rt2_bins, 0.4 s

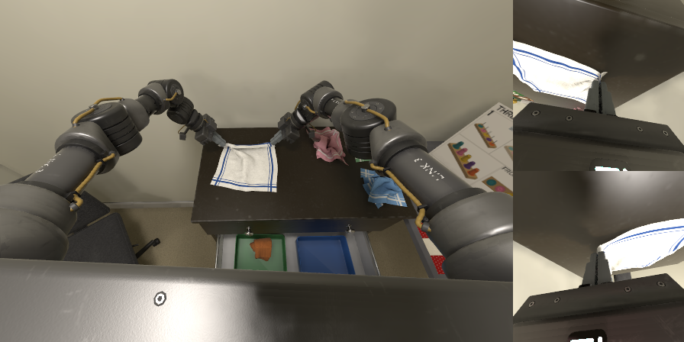R 676 -46 429, -3 58 -82, -100 -6 0, 2. L 660 169 427, 3 -57 -82, 100 6 0, 2. Base. Camera 121 3 1052, 54 2 -84, 4 -100 0

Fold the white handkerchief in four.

0 128 128 128 128 128 128 255 128 128 128 128 128 128 184 128 128 128
